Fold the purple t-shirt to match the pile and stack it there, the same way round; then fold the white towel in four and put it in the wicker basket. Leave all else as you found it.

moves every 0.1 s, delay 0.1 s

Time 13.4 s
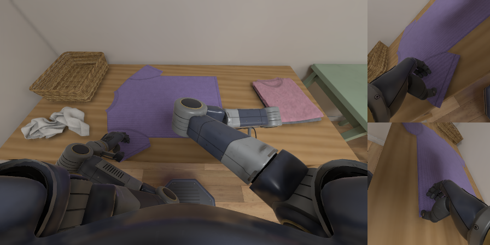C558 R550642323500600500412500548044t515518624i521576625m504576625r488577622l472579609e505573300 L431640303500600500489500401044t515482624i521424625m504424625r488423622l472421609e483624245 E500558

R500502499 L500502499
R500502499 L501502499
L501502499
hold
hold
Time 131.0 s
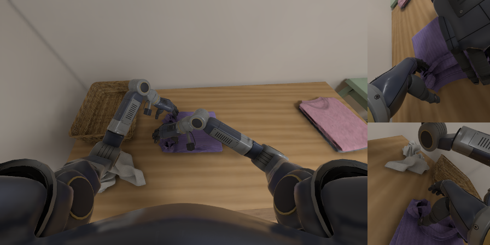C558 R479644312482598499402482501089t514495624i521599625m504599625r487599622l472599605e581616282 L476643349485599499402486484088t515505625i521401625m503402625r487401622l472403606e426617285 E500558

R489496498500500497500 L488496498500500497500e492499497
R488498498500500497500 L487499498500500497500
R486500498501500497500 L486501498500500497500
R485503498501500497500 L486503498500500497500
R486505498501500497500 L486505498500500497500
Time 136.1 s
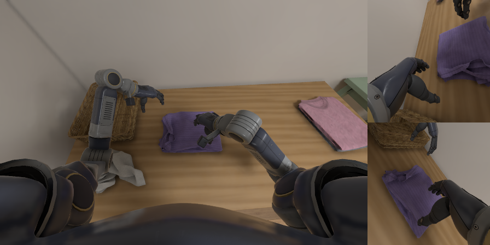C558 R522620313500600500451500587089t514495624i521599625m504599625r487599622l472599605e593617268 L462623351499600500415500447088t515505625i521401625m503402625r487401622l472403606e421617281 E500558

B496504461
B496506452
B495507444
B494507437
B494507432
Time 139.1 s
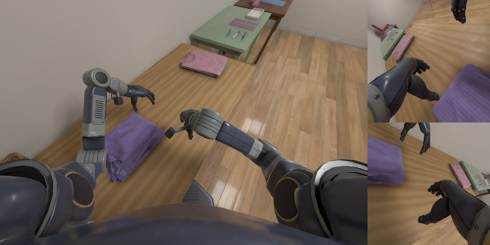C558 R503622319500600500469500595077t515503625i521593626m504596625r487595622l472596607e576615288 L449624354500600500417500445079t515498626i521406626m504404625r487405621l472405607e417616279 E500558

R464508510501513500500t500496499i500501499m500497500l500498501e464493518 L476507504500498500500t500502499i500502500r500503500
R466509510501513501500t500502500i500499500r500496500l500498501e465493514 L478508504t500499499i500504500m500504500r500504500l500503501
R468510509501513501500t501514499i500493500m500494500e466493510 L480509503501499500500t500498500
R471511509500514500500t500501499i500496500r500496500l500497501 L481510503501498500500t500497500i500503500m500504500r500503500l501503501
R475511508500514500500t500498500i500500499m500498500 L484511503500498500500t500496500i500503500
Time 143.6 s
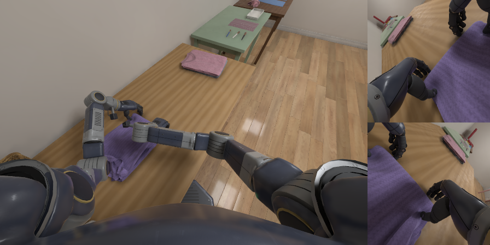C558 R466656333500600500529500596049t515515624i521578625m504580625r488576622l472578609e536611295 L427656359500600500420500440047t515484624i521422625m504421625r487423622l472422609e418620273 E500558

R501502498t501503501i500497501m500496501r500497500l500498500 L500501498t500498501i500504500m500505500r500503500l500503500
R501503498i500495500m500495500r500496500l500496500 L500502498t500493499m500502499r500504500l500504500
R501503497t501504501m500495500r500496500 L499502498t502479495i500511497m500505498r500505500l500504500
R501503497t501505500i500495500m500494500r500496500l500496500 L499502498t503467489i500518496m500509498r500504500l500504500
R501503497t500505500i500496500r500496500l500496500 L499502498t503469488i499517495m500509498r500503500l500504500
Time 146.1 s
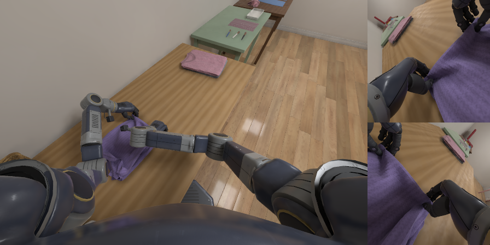C558 R465656329500600501529499596003t517539623i522557626m503556626r487552623l472551609e535612293 L424656357501600501420501440004t518457621i522437626m504439625r487444622l473443609e418621271 E500558

Lt502475487m501511496
Lr500502500
Ri501476490
Rr501497499 Li501524491
R502501498 L499501499
R501496498t503532483e500494499 L499496499e500493500
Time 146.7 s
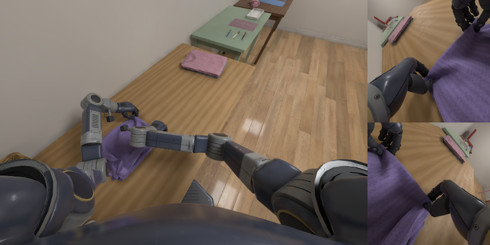C558 R465656329500600501529499596003t516539623i519558626m504556626r487551623l473550609e535612294 L424656357501600501420501440004t517457621i518437626m504439625r487445622l472444609e418620271 E500558

R501489498i500476489e500486499 L499489500l500501500e500485500
R501482498l500499500e500480500 L500481500t503474486m501511495e500480501
R502476498e500479501 L501474499r501501500e499478501
R502473498e500478501 L501472499e499478502
R502476499e499479501 L500476499e499478502
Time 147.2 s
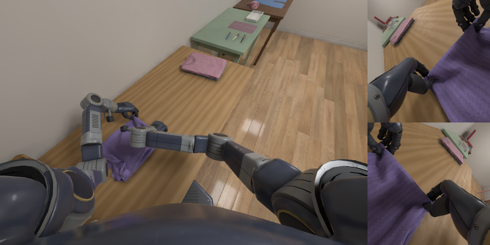C558 R465656328500600501529499596003t517539623i521557627m504555625r487550623l473550609e535612293 L424656356501600500420501440003t516457621i518438626m504440625r487446622l472445609e418620270 E500558

R501479499e499479500 L500479500t503473486e499479501
R501480499e499479500 L500479500e500479501
R501480499e500479500 L501479499m500511495e500479501
R502480499e500479500 L501479499i502524491r500501499l500501500e500479501
R502480499e500479500 L501479499e500479501
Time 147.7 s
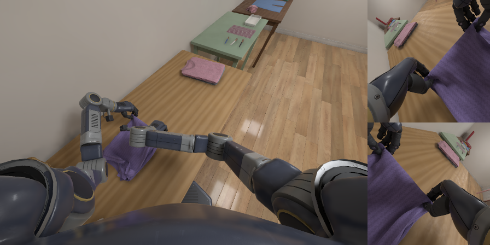C558 R465655328500600501529499596003t517539623i521557627m504555625r487550623l473549609e535611293 L424656356501600500420501440003t516457622i518438626m504440625r488446622l472445609e418620270 E500558

R501479499e499479500 L501479499r500502500e499479501
R501479499e499480500 L501479499t502472485m500512495r500502500e499479501
R501479499e499480500 L501479499e499479501
R501480498e500479500 L501480499e500479501
R501482498e500479500 L501482499i496524490r500502499l500501500e500479501
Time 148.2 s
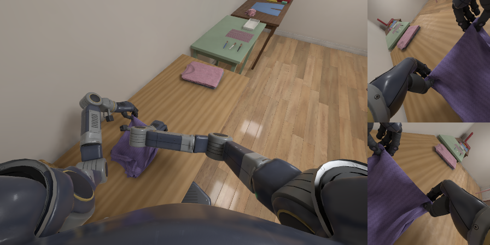C558 R465655328501600501529499596003t517539623i521557627m504555625r487550623l473549609e535612293 L424656356501600500420501440003t519458622i523439627m503441625r488447622l472446609e418620270 E500558

R502487499e500482499 L501486499t501471485e501481501
R502493499e500490499 Le500489501
hold
L500499499
Lm502511495
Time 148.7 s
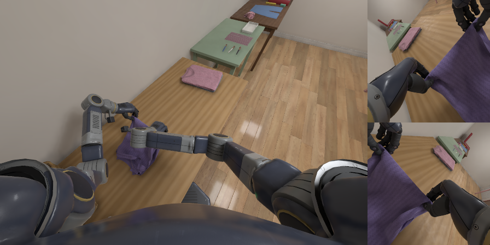C558 R465657328501600501529499596003t517539623i521557627m504555625r487550623l473549609e535612293 L424658356501600500420501440002t517457622i516439626m503442625r487448621l472447609e418621270 E500558

Li504525490
hold
hold
hold
hold
hold
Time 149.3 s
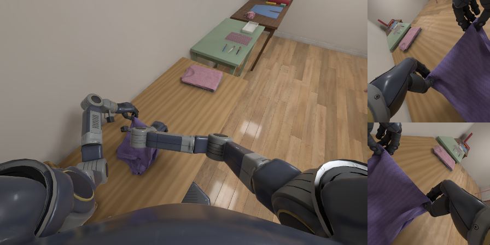C558 R465657328501600501529499596003t517539623i521557627m504555625r487550623l473549609e536612293 L424657356501600500420501440002t519457622i520439627m504442626r487448621l472447609e418621270 E500558

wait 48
R501496499500499500500 L501494499500499500500
R501492499500498500500 L501488499501498500500
R501488499 L501486499
R502487499 L501486498501499500500
R502486499501500499500 L501485498
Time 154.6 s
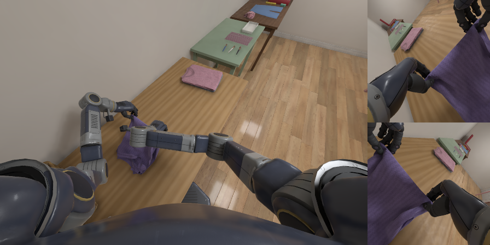C558 R465654328501600501527499596003t517539623i521557627m504555625r487550623l473549609e536611293 L424654356501600501421501439002t519457622i520439627m504442626r487448621l472447609e418621270 E500558

R501485499 L501484498501499499500
R501483499502499499500 L501483498502499499500
R501482499 L501482498502499499500
R502481499502499499500 L501481498
R502480499 L501480497501499499500
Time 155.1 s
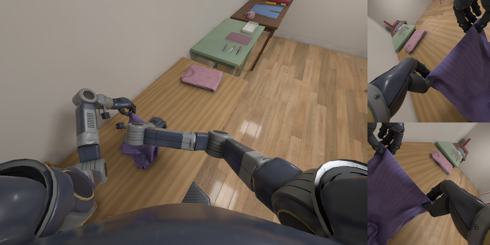C558 R465646329502600503526496596003t517539623i521557627m504555625r487550623l473549609e535610295 L424645356502600504422504437002t519457622i520439627m504441626r487448621l472447609e418620270 E500558

R503479500502498499500 L502479496502498499500
R503478499502498499500 L501478496502498499500
R503477499502498499500t502533483e498490509 L501477496502498499500
R503477500502498499500 L501476497502498499500
R504477500502498498500 L502476497502498498500
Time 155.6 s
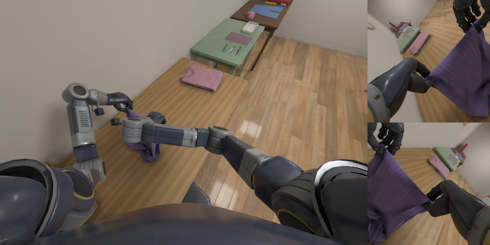C558 R466634329503600507523492597003t518539623i521557627m504555625r487550623l473549609e534606298 L424634354504600507424507435002t518457622i520439627m504441626r487448621l472447609e416619270 E500558

R504475500502497498500 L502476496502497498500
R506474502502496499500 L504474497503496499500
R510473505503496499500 L506472499503495499500
R514471509503495498500 L510471501503495499500
R518470513503493498500m501488494e515487514 L513470503503494498500
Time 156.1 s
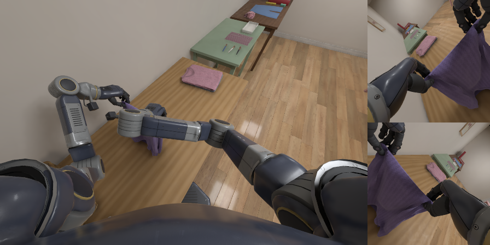C558 R469621331506599512517488598002t518539623i521558627m504555626r487550623l473549609e535601302 L426620354506599512429513431002t518457622i520438627m504441626r487448621l472447609e415618272 E500558

R521470517503493499500 L515470505503492498500
R523471519503492499500 L517470506503492499500
R525473520503492499500 L520472507503492499500
R526476520503492499500 L521476507503491499500
R526480520503492499500 L522480507503491499500e501495509
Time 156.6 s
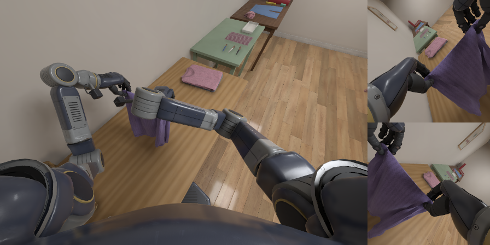C558 R480605341506598518502482598002t518540623i521558627m504555626r487550623l473549609e545596309 L434605357506598518439518423003t518457622i520438627m504441626r487448622l472447609e415615278 E500558

R526484520503492499500r500498499 L522484507503492499500
R526487520503492500500 L522487507503493499500
R526489520502492500500i498475489e532498499 L524489508502493500500
R528490521502492500500t501532483 L525490509502492500500
R529491521502493500500 L526491509502492500500
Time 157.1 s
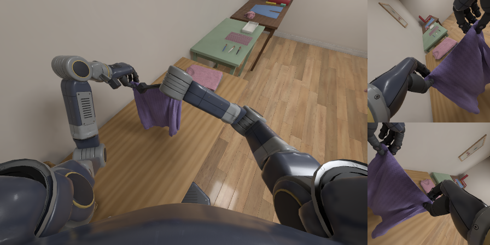C558 R493597353504597523487477597002t519540623i521558627m504555626r487549622l473549609e561594310 L445597362504597523452523415003t517457622i520438627m504441626r487448622l472447609e417613283 E500558

R529492521502493500500 L527492509502493500500
R529492522502493500500 L528492509502493500500
R530493522502493500500 L529493509502493500500
R530493522502493500500 L529493510502493500500
R530494522501494500500e524499492 L529494510502493500500
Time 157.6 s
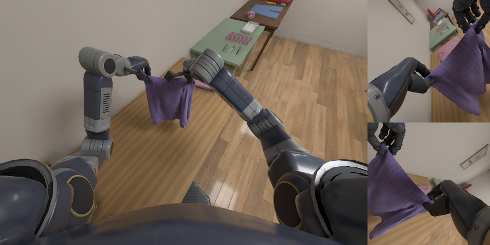C558 R508593366502596527474474593002t519540623i520558627m504555626r487549622l473549609e576595306 L460593368501596527464525410003t517457622i520438627m504441626r487448622l472447609e422610291 E500558

R530495521501494501500 L529494510502493500500t503471484
R529494521502494501500 L529495511502494500500
R528495521502494500500 L529495510501494500500
R528496520501494500500 L528496510501494500500
R527496519501495500500 L527497510502494500500
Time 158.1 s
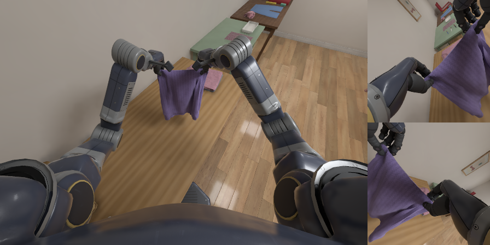C559 R524590378498596529463472588001t519541623i520559627m504555626r487549622l473549609e586594302 L476590375498596529476528407003t517457622i520438627m504441626r487448622l472447609e431605300 E500558

R525497518501495500500 L526497509501495500500
R524498517501495500500 L525497509501495500500e515487513
R523498516501496500500 L523498509501495500500
R521497515501496500500 L522498508501496500500
R519498514501496500500e506491501 L520498507501496500500
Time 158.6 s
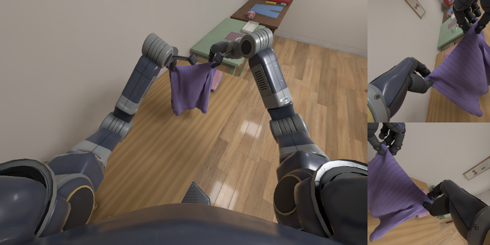C559 R538589389495595530454471584001t520541623i520559627m504555626r487549622l473549609e591592300 L490589381494595530485529405003t516457622i520438627m504441626r487448622l472447609e440599307 E500558

R518498513500496500500 L518499506501496500500
R516499511500497500500 L517499506501497500500
R514499509501498500500 L514499505500497500500
R508499505501499500500r500499500 L507498502
hold
